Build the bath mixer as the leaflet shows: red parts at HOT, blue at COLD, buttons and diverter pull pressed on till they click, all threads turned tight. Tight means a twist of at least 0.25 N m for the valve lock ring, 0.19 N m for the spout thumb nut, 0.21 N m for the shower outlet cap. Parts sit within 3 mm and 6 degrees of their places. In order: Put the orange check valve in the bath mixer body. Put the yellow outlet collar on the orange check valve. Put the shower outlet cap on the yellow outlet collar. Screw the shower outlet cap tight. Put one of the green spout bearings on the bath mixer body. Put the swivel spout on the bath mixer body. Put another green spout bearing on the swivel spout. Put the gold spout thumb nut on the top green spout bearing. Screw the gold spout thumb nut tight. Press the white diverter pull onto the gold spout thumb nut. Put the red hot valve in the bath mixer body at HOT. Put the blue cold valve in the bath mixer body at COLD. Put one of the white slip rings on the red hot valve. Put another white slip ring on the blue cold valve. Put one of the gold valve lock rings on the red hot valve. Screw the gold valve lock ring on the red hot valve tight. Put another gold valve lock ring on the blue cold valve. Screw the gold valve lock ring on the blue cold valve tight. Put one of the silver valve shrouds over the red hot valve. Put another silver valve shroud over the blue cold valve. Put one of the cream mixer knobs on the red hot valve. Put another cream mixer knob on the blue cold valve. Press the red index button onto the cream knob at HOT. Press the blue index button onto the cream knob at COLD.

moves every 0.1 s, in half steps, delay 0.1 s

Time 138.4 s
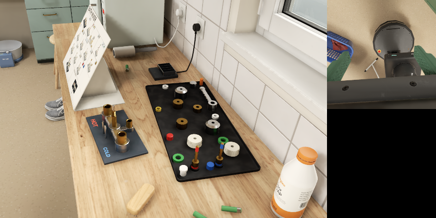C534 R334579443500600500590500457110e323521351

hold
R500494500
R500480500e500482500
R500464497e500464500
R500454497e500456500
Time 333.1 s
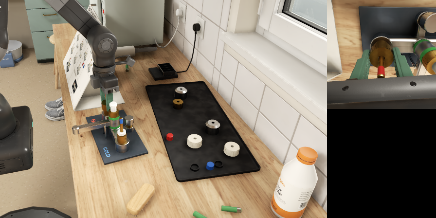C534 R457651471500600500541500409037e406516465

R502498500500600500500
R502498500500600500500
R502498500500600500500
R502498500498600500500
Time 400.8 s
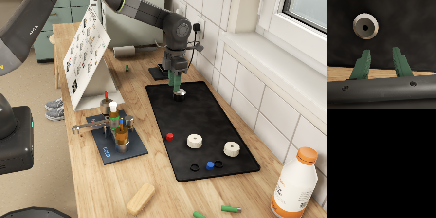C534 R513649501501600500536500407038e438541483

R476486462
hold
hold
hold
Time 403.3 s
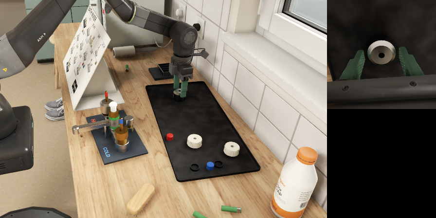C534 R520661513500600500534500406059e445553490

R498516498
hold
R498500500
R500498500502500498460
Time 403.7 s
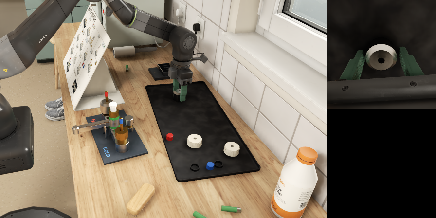C534 R520664513500600500534500406059e446554490

R498498500502500500460
R498498498500500500460
hold
hold
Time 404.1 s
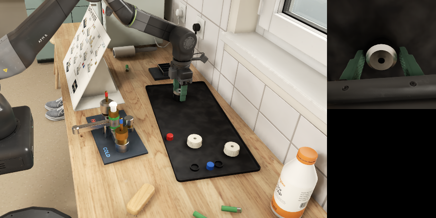C534 R520664513500600500534500406049e446554490

R498498500500500500460
R498498498500500500490
R498498498500500500490
R498498498500500500490
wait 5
R498480500
R495462495
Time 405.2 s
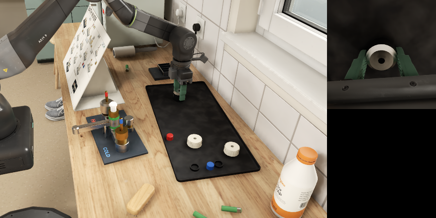C534 R520664513500600500534500406048e446554490

R485448477500502500500
R475442457500506500500
R462446437500508500500
R452456423500508500500
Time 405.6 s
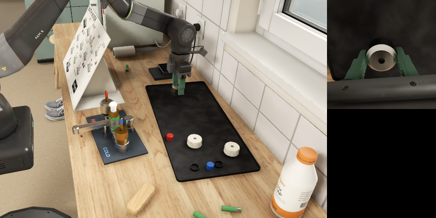C534 R518654509500600500533500405048e442547486

R449464419500508500500
R449466417500510500500
R447468414500510502500
R447468414500510502500
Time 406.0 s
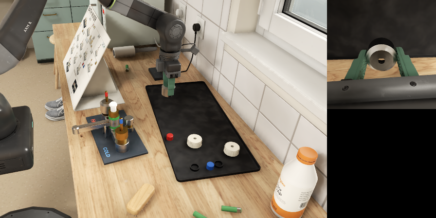C534 R507646491501600501526500403048e433534476

R447468416498510500500
R447466416498510500500
R447466416500510502500
R447468414500510502500
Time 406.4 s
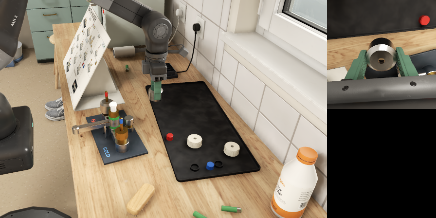C534 R496639473501600500519500402048e423524465

R447468414498508500500
R447468416498508500500
R449468417500510500500
R449470419500510500500
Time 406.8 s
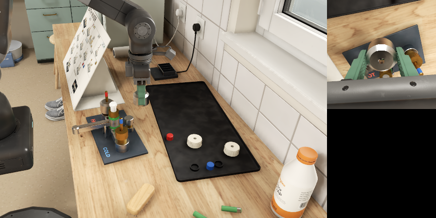C534 R485633455501600500512500401048e412517456

R452474425500508502500
R458480436498508502500
R471496455
R484510473498502500500
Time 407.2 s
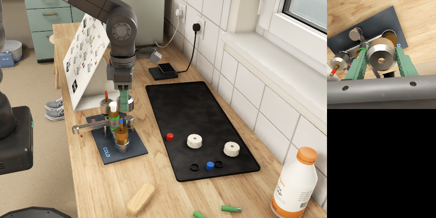C534 R475627438500600501505501400048e402512449

R492512489500502500500
hold
hold
hold
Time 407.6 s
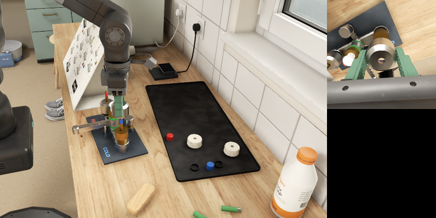C534 R473629435500600500504500400048e402512448

hold
hold
R500500502
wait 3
R498506502
R498514502
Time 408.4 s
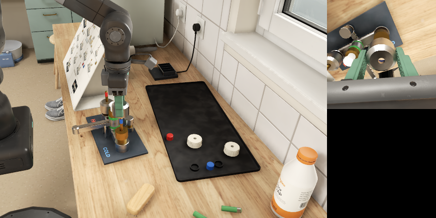C534 R473629435500600500504500400048e402513448

R498522502
R498528500
R498530500
R498528500
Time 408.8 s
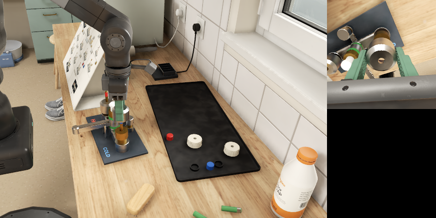C534 R473634435500600500504500400048e405514448

R498524502
R498520502
R498518500
R498518500
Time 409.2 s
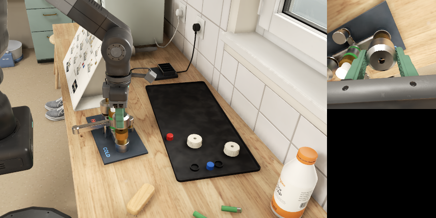C534 R473640435500600500504500400048e409515448

R498526500
R498534502
R498538500
R498536500
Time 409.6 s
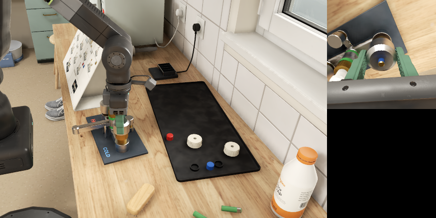C534 R473646435500600500504500400048e414517449

R498526500
R498514502
R498504502
hold
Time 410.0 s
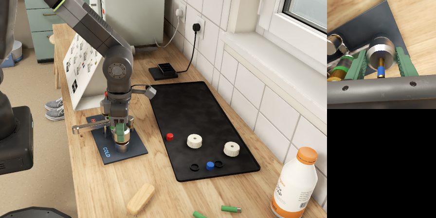C534 R473652435500600500504500400048e418519449

hold
R498500500500500500511
hold
hold
hold
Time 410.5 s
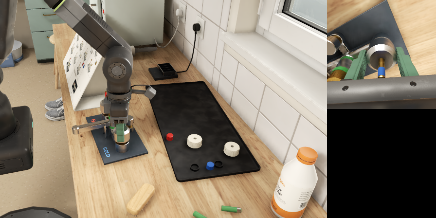C534 R473652435500600500504500400059e419520449

R498488502
R498472502
R506456501
R520446503
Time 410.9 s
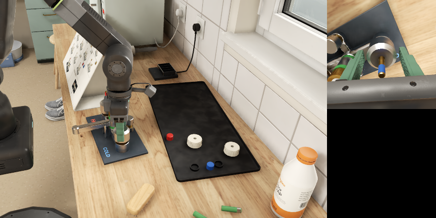C534 R473649435500600500504500400059e416518449

R543456507500498500500
R573482512
R591504515500498500500
R597516516500498500500
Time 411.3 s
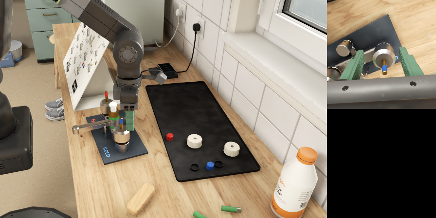C534 R485641437500600500505500400059e421521450

R595520516500498500500
R593522513500498500500
R593522513
R593522515500498498500
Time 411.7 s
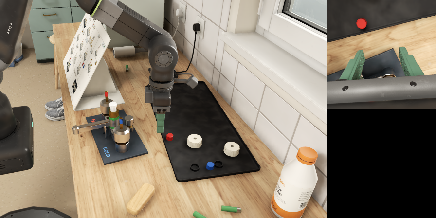C534 R504645440499600500506500400059e433529451

R587520514
R577516513500498498500
R561512510
R545508509
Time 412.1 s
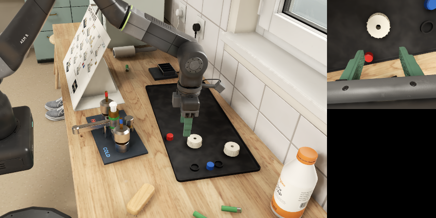C534 R523650443500600500508500400059e446541453

R525504506
R510502502
hold
hold
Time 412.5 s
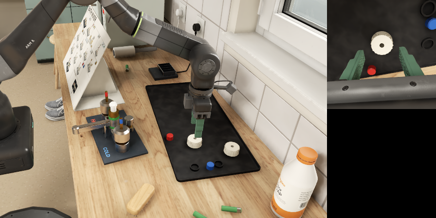C534 R530652444500600500508500400059e451546453

R496498501
R496506501500498500500
R498524502
R498544500
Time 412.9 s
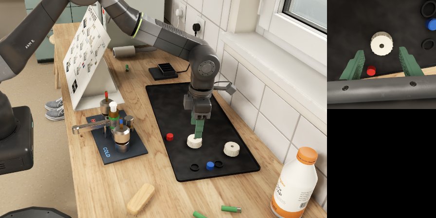C534 R530654444500600500509500400059e452547453

R498560500
R498554500
R498534502
R496512501
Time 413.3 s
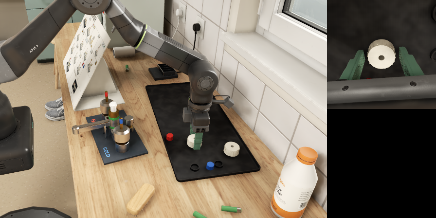C534 R530665444500600500509500400059e456552454

hold
R498498500
R498498500498500500460
R498498500498500500460
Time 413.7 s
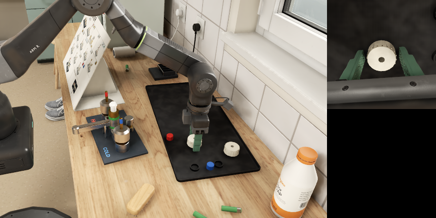C534 R530666444500600500509500400059e456552454

R498498502500500500460
hold
R498498500500500500460
R498498500500500500490
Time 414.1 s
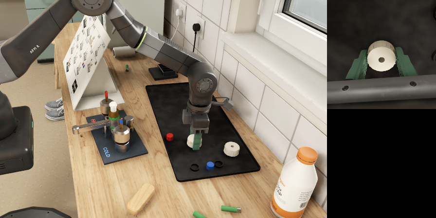C534 R530666444500600500509500400046e456552454

R498498502500500500490
R498498502500500498490
hold
R498498500500500500500
hold
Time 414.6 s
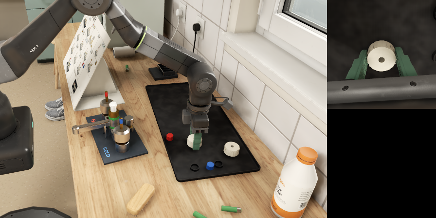C534 R530666444500600500509500400046e456552454

hold
hold
R496482501
R491464503
R476448510500498500500
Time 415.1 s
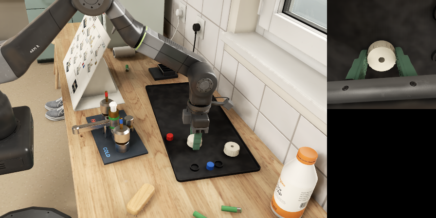C534 R530664444500600500509500400046e455551454

R457442517500494500500
R435442524500490500500
R420450529500488500500
R411458534500488500500
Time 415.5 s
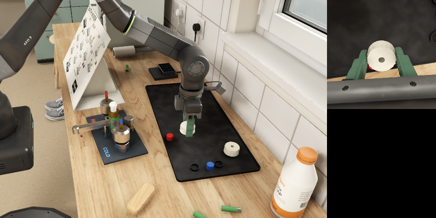C534 R522653447500600500513500401046e446540455

R409462536500488502500
R409464536500486502500
R409464534500486500500
R409464534500488500500
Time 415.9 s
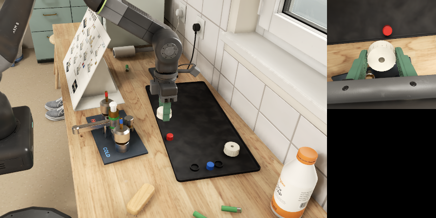C534 R502645454500600500522500403046e430527458

R409464534500488502500
R409464534500488502500
R409464534502488502500
R409462534502486500500
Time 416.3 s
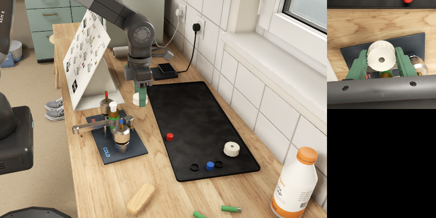C534 R483637462501600499531499405046e413517459

R412464532500486500500
R418470531500488502500
R429478527500490502500
R450496518
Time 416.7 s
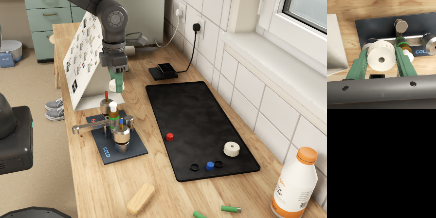C534 R464630469501600500541499409046e395511458

R470510509502496500500
R487510504
hold
hold
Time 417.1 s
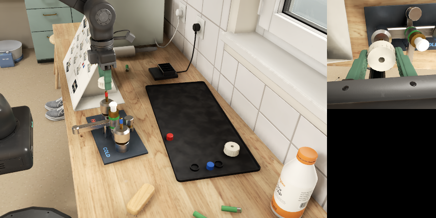C534 R457630471500600500544500410046e389510457

hold
R500506500
R500514500
R500516500
R498516500
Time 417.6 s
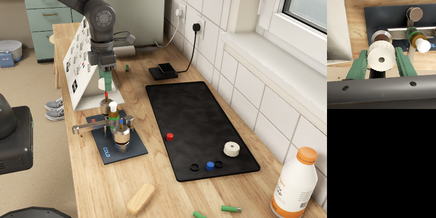C534 R457632472500600500544500410046e391510458

R498518500
R498518500
R498522500
R500528500
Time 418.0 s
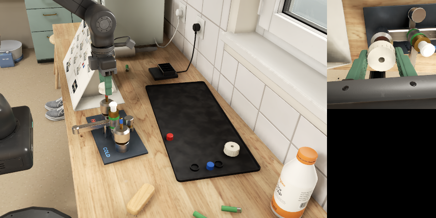C534 R457636472500600500544500410046e393511459

R500532500
R498530500
R498522500
R498512500
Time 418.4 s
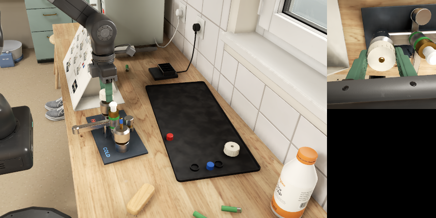C534 R457643472500600500544500410046e399513462

R498504500
hold
R500500500
hold
R498500500500500500512
hold
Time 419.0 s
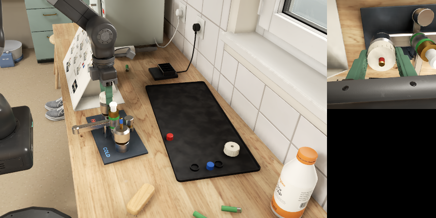C534 R457644472500600500544500410046e400513462

hold
hold
R500496500
R500480500
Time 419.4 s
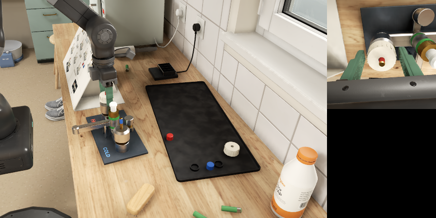C534 R457644472500600500544500410058e400513462

R500462498
R511444494500502500500
R528436488500504500500
R560454478500508500500
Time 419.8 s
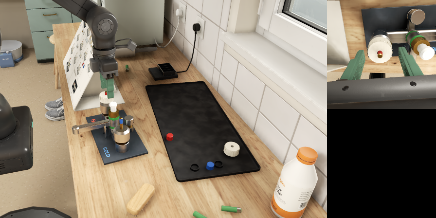C534 R459635471500600500543500410058e395511459

R588482468500510500500
R601504464500512502500
R601514464498512500500
R601518464498512500500
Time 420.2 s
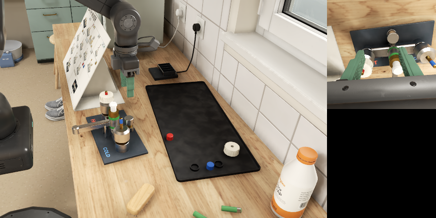C534 R478632464499600500536501407058e404514458

R599520464500512498500
R599520464500512498500
R599518464500512498500
R599518464498512500500
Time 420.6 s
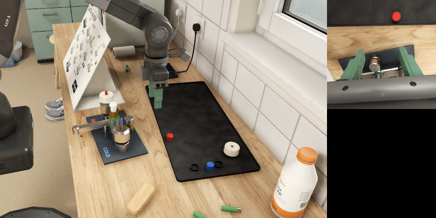C534 R500636456500600500527500404058e422522458

R597518463498512498500
R597520465500512498500
R597518465500514498500
R599520466500512498500
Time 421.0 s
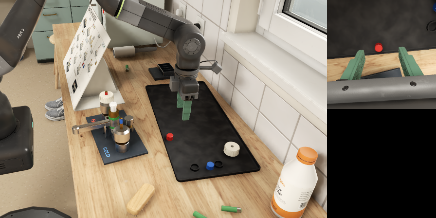C534 R522641448499600500518500402058e440534456

R599518466500512498500
R599518464500512500500
R597518465498512500500
R586520470498510498500
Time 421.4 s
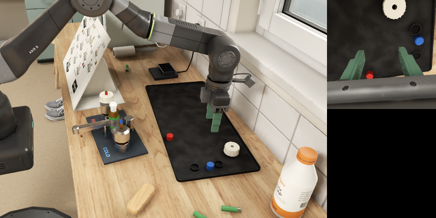C534 R547646440499600500508500400058e460558451

R573520474500508498500
R547522483500506498500
R526526492500504498500
R509514497
